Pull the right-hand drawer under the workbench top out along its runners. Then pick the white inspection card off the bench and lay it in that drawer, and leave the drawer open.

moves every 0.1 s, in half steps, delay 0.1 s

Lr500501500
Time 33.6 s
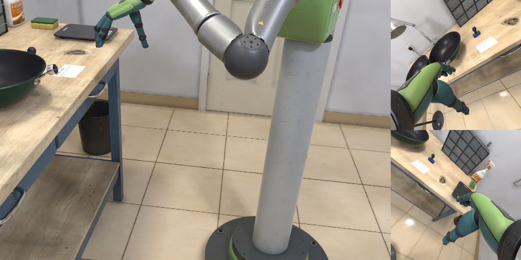C529 R480575646501600499400501503096t515488623i521606624m504606625r487607622l472604602e550561710 L455590533501600500600499497096t515512623i521394624m504394625r487393622l472396602e529573469

L499512511501500504500t500496501i500505501m500505500r500505500l500503502
L498528531502502511500r500505500
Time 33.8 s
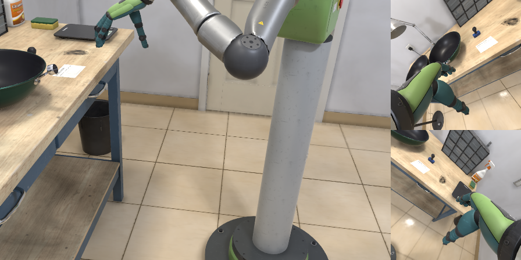C529 R480575646501600499400501503096t515488623i521606624m504606625r487607622l472604602e550561710 L455590533500600500600500497096t515512623i521395624m504394625r487394622l472396602e529573469

L497548551502504517500t500496501i500505501m500505500r500505500l500503502
L497562562503506524500t500496501i500501500m500501500r500504500l500503502
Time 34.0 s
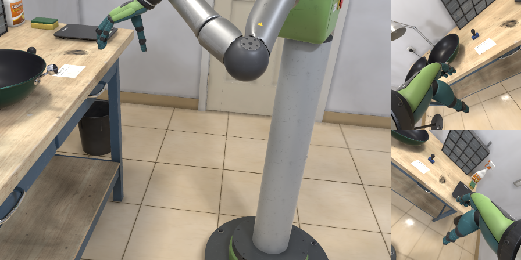C529 R480575646501600500400501503096t515488623i521606624m504606625r487607622l472604602e550561710 L455594537495600501600505496094t515508624i521399625m504398625r487398622l472398604e530574470

L496568568503506527500t500489502i500505501m500502500
L497570575504506529500t500498500i500501500m500502500r500501500
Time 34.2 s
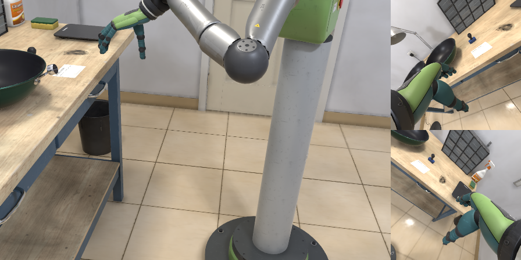C529 R480575646501600500400501503096t515488623i521606624m504606625r487607622l472604602e550561710 L454601544486599502599514494091t515506625i521400626m504399625r488401622l472401605e530575470

L496570573506506527500t500493501i500504501m500503500
L496572573506506527500t500504499i500498499m500501500
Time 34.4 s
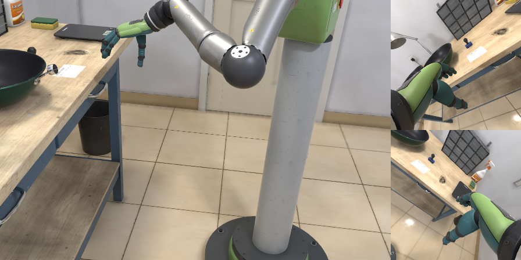C529 R480575646501600500400501503096t515488623i521606624m504606625r487607622l472604602e550561710 L453609553476597504597524492085t515502625i521402626m504401625r488401622l472402606e529579473

L496572573504506529500i500499499
L496572573504506529500
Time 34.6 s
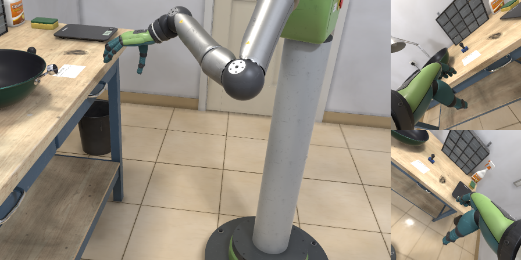C529 R480575646501600500400501503096t515488623i521606624m504606625r487607622l472604602e550561710 L452616561466594506593534490085t515502625i521403626m504402625r488401622l472402606e530589478

L496572573506508527500
L496574573506508527500
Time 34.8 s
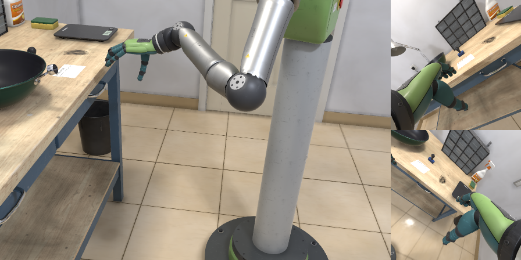C529 R480575646501600500400501503096t515488623i521606624m504606625r487607622l472604602e550561710 L452624569457590508589544489088t515505625i521402625m504401625r488401622l472402606e534599485

L495574572503506527500
L493574570503504527500e544564576
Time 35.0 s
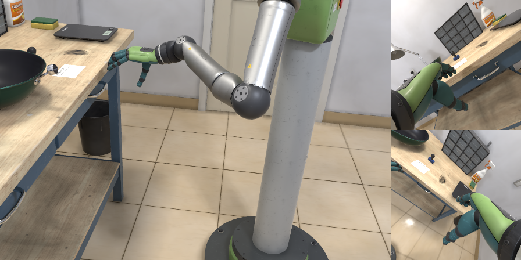C529 R480575646501600500400501503096t515488623i521606624m504606625r487607622l472604602e550561710 L451632577448585511584553487088t515505625i521402625m504401625r488401622l472402606e539608492

L493578570504506526500e541556579
L491578567504506526500e537548580
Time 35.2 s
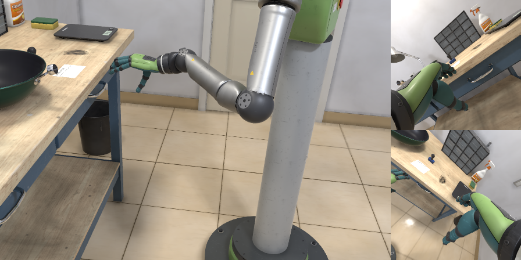C529 R480575646501600500400501503096t515488623i521606624m504606625r487607622l472604602e550561710 L450640585440579513578561486088t515505625i521402625m504401625r488401622l472402606e543615501

L488578562503504524500e527540581
L487584560503504524500e510532577
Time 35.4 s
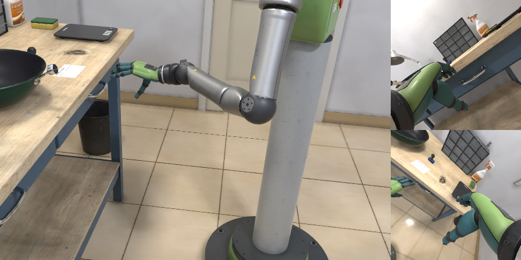C529 R480575646501600500400501503096t515488623i521606624m504606625r487607622l472604602e550561710 L448648593433573515572568485088t515505625i521402625m504401625r488401622l472402606e547621509

L489572550502506520500
L491552538502504514500
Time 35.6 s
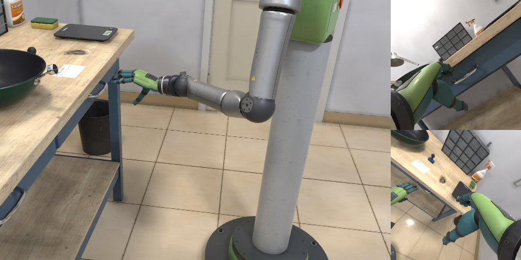C529 R480575646501600500400501503096t515488623i521606624m504606625r487607622l472604602e550561710 L447656599428567517565574485088t515505625i521402625m504401625r488401622l472402606e548624518

L493530522502502509500
L497512511
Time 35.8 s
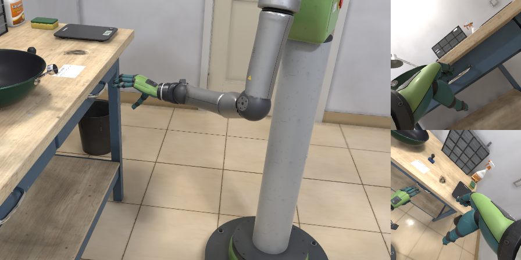C529 R480575646501600500400501503096t515488623i521606624m504606625r487607622l472604602e550561710 L446661603425564518562577485088t515505625i521402625m504401625r488401622l472402606e546625523

hold
hold
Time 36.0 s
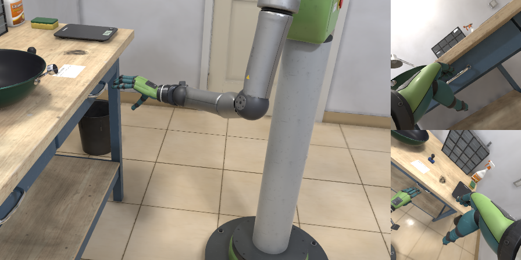C529 R480575646501600500400501503096t515488623i521606624m504606625r487607622l472604602e550561710 L446662604425563519561578485088t515505625i521402625m504401625r488401622l472402606e545626524

L500500497
hold
L494500500
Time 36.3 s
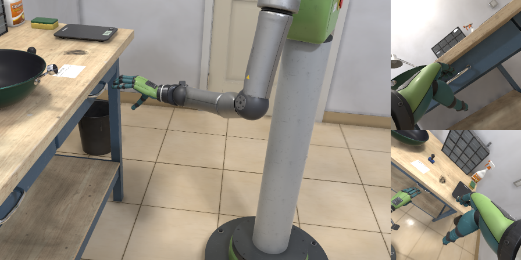C529 R480575646501600500400501503096t515488623i521606624m504606625r487607622l472604602e550561710 L446662603425563519561578485088t515505625i521402625m504401625r488401622l472402606e545626524

L473500503
L452502506
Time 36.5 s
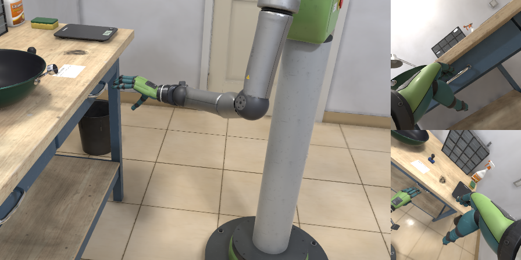C529 R480575646501600500400501503096t515488623i521606624m504606625r487607622l472604602e550561710 L445662603425563519561578485088t515505625i521402625m504401625r488401622l472402606e545626524

L444502507
L450500504499500493500
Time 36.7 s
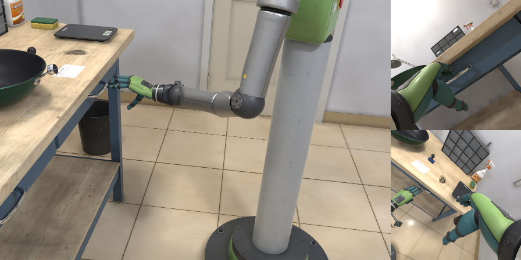C529 R480575646501600500400501503096t515488623i521606624m504606625r487607622l472604602e550561710 L440662604425563519561578485088t515505625i521402625m504401625r488401622l472402606e541625526

L462500502495498483500
L474502501492498473500
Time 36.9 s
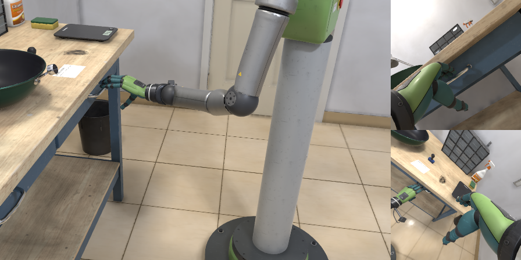C529 R480575646501600500400501503096t515488623i521606624m504606625r487607622l472604602e550561710 L435662604426565519563576484088t515505625i521402625m504401625r488401622l472402606e538625529

L484500501492500467500
L492502500492500467500
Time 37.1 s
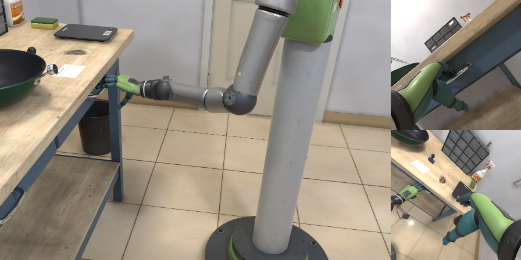C529 R480575646501600500400501503096t515488623i521606624m504606625r487607622l472604602e550561710 L432663605433572516570569483088t515505625i521402625m504401625r488401622l472402606e537625531

L494504500492500467500
L500506500493502468500
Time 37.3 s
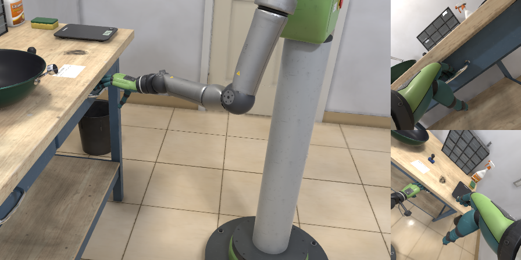C529 R480575646501600500400501503096t515488623i521606624m504606625r487607622l472604602e550561710 L431663604442580514578560481088t515505625i521402625m504401625r488401622l472402606e535625531

L507506499496502477500
L514504498496500487500
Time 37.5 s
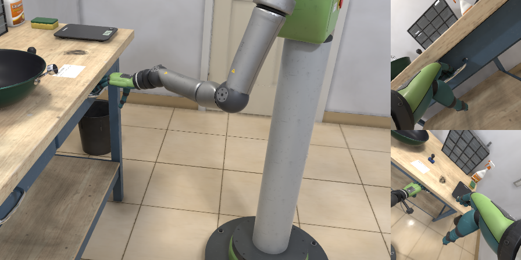C529 R480575646501600500400501503096t515488623i521606624m504606625r487607622l472604602e550561710 L431664605452587512584549479088t515505625i521402625m504401625r488401622l472402606e530623529

L517498498496500490500
L521498497498500491500i500501501
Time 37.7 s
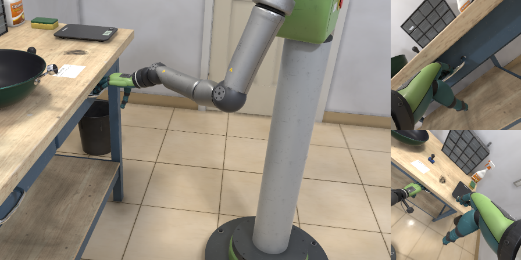C529 R480575646501600500400501503096t515488623i521606624m504606625r487607622l472604602e550561710 L433665604457589511587545478089t515505625i521401625m504401625r488401622l472402606e529622528

L528500499499500496500
L536504498i500507502
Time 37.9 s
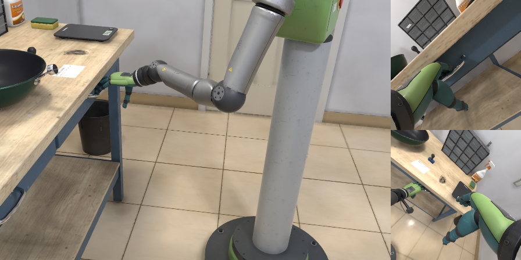C529 R479575646501600500400501503096t515488623i521606624m504606625r487607622l472604602e550561710 L435664604460591510588542478091t515505625i521396624m504401625r488401622l472402606e529622526

L545504497i501511503
L560504495500504500500i501515504m500503500r500504501e534504472
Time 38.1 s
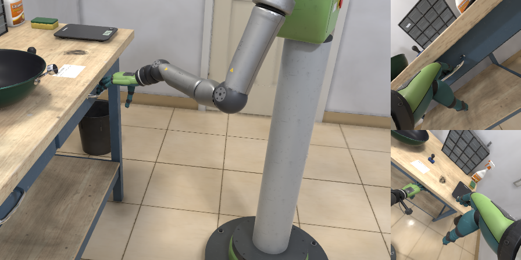C529 R479575646501600499400501503096t515488623i521606624m504606625r487607622l472604602e550561710 L437664604460591510588541478094t515505625i520392623m504399625r487398621l472401605e530622526

L578504491500506500500i501517504r500505501e544502463
L590506489500506500500i501517504r500504500e557504459
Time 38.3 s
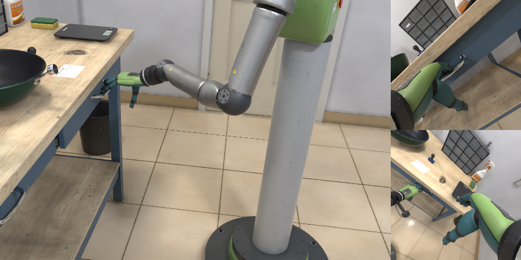C529 R480575646501600499400501503096t515488623i521606624m504606625r487607622l472604602e550561710 L442664603461591510588541477093t515505625i520394623m504400625r487399621l472401605e533622523

L600508488500506500500i501516503r500501500e566502460
L605508489500506500500i501516503e567498458
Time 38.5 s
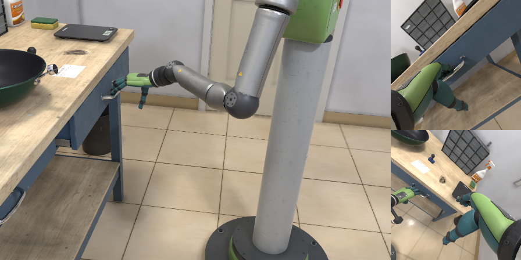C529 R480575646501600499400501503096t515488623i521606624m504606625r487607622l472604602e550561710 L451663602461591511588541475090t515505625i521397624m504402625r487402622l472402606e539623519

L607508487499508499500i501516503r500499500
L608508486499508499500i501515503m500499500
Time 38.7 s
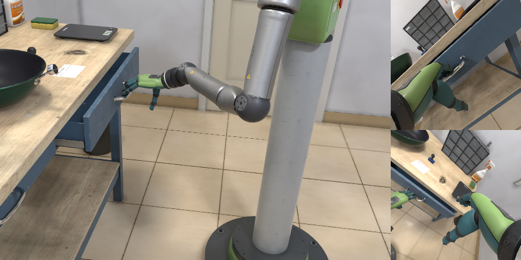C529 R480575646501600499400501503096t515488623i521606624m504606625r487607622l472604602e550561710 L461663600460591512587541474089t515505624i521399625m504402625r487402622l472402606e546623514

L607508487499508499500
L607510487499508499500i501514502
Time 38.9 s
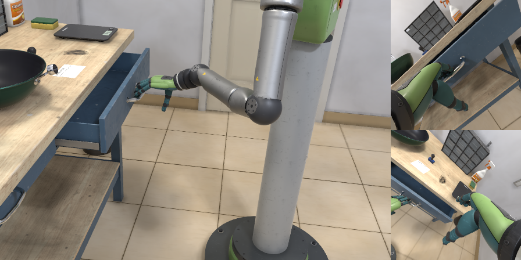C529 R480575646501600499400501503096t515488623i521606624m504606625r487607622l472604602e551561710 L472663599461591513586542472088t515505624i521401625m504402625r487402622l472402606e553622510

L607510487499508499500e567480464
L608510486499508499500e566476465
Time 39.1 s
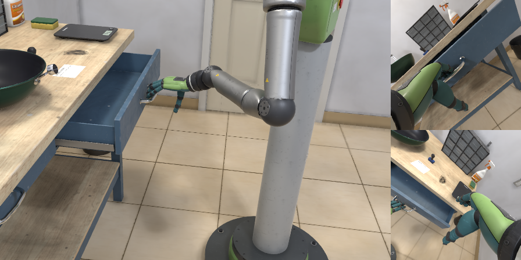C529 R480575646501600499400501503096t515488623i521606624m504606625r487607622l472604602e551561710 L483663598461591514586542470088t515505624i521402625m504401625r487402622l472402606e561620507

L608510486499508499500e567472467
L607510487500508497500e565470471
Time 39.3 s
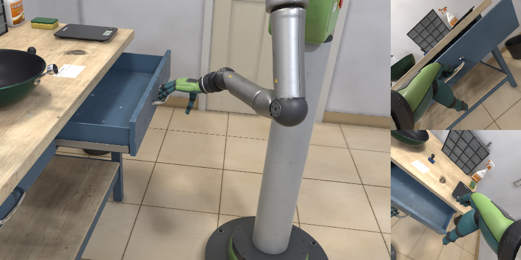C529 R480575646501600499400501503096t515488623i521606624m504606625r487607622l472604602e551561710 L494663596461591515585542468088t515505624i521403625m504401625r487402622l472402606e568618503

L597510488499506496500i502512502e558470475
L584510489497506497500i502511502e548474478
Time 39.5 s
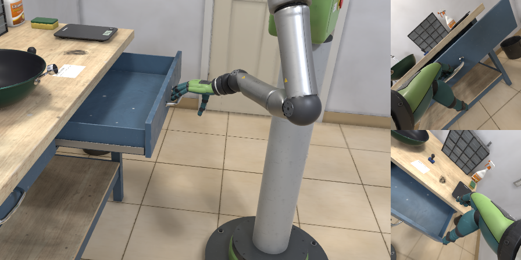C529 R480575646501600499400501503096t515488623i521606624m504606625r487607622l472604602e551561710 L505663595461591516584542466088t515505624i521403625m504401625r487402622l472402606e575614500

L566510492
L548510494499504499500
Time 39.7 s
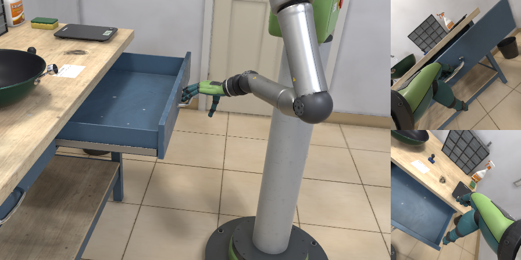C529 R480575646501600499400501503096t515488623i521606624m504606625r487607622l472604602e550561710 L513663594462591516584542465088t515505624i521403626m504401625r487402622l472402606e581612498

L527508497i501510502
hold
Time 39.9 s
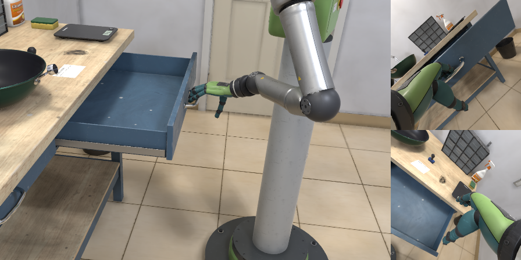C529 R480575646501600499400501503096t515488623i521606624m504606625r487607622l472604602e550561710 L518663593462591517583542464087t515505624i521404626m504401625r487402622l472402606e584610496

Li501508501
hold
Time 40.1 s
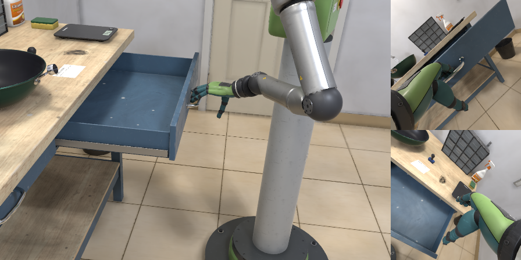C529 R480575646501600500400501503096t515488623i521606624m504606625r487607622l472604602e550561710 L519663593462591517583542464087t515505624i522404626m504401625r487402622l472402606e585609496

L504504499t500497500i500502500m500504500r500503500l500503502
L506482500500502500500t500491500i500498500m500509500r500509500l500505502
L506458500501502504500t500489500i500498500m500511500r500511500
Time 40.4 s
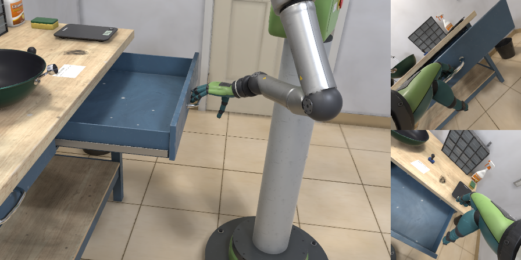C529 R480575646501600500400501503096t515488623i521606624m504606625r487607622l472604602e550561710 L519663593462591517583542464086t515504625i522404626m504402625r487402622l472403606e585609496

L501438499504502513500t500498500i500503500m500499500r500503500
L495430497509500522500t500487500i499513500m500502500r500503500l500504502e505484482
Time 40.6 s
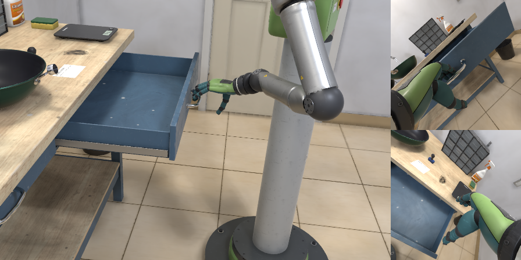C529 R480575646501600500400501503096t515488623i521606624m504606625r487607622l472604602e550561710 L520659593461590518583543463076t515497625i521402626m504410625r487410622l472407608e585608495

L483428496513500526500t501475499i499519500m500506500r500502500
L469432496513500526500t500498500i500500499m500505500
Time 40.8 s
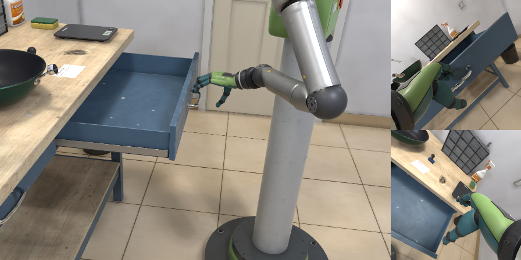C529 R480575646501600499400501503096t515488623i521606624m504606625r487607622l472604602e550561710 L519651593454587520579550465072t515495625i521408626m504408625r487410622l472408608e586606493

L446436497509500519500i500498499m500502500
L426438502504500510500t499510500i500499500m500502500r500503500l500503500
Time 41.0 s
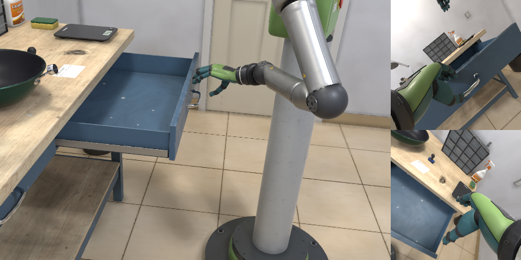C529 R480575646501600499400501503096t515488623i521606624m504606625r487607622l472604602e550561710 L515643592446581524574559467050t516480625i521417626m504414625r487413622l472410609e585605491

L416440503t500505499i500502500m499500500r500501500l500501500
L412444501501498499500m500499500e423524504
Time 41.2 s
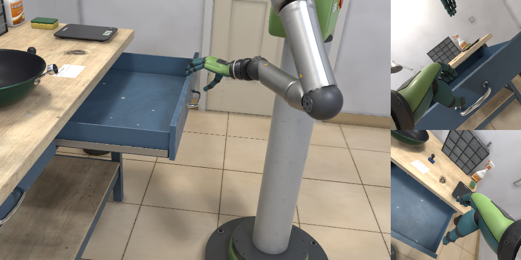C529 R480575646501600500400501503096t515488623i521606624m504606625r487607622l472604602e550561710 L508636592443578525571562468062t515491625i521413625m504414625r487414622l472412609e581606491

L409452498499496493500m500499500r500499500e408522505
L405458496496496490500r500499500e399518510
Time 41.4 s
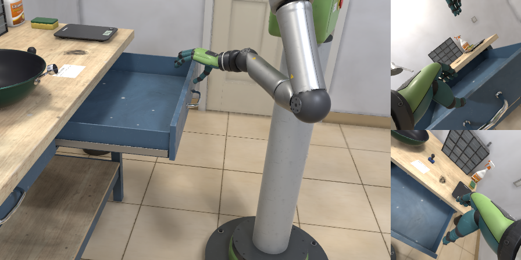C529 R480575646501600500400501503096t515488623i521606624m504606625r487607622l472604602e550561710 L498630592443578525572562469063t515492624i521414625m504414625r487414622l472412609e573609491

L401466495495494486500e392514514
L397472493495492483500e386508519
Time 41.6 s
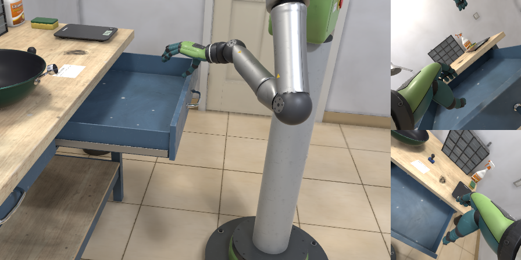C529 R480575646501600500400501503096t515488623i521606624m504606625r487607622l472604602e550561710 L488626592446581524575559469064t515493624i521414625m504414625r487414622l472412609e562611492

L397476493494490478500e387500524
L396480492494490478500
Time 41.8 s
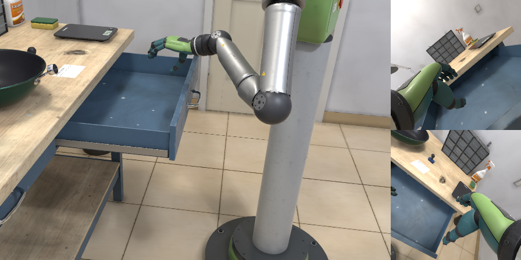C529 R480575646501600500400501503096t515488623i521606624m504606625r487607622l472604602e550561710 L477623591451585521579553470064t515493624i521414625m504414625r487413622l472412609e550612494

L397482490493490477500
L396484489494490476500
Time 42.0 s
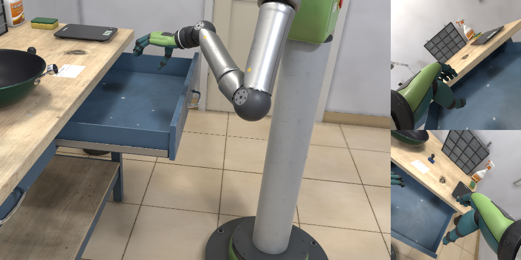C529 R480575646501600500400501503096t515488623i521606624m504606625r487607622l472604602e550561710 L466621590457589517584546472064t515493624i521414625m504414625r487413622l472412609e538612497

L397488490494490476500
L393490489494488473500
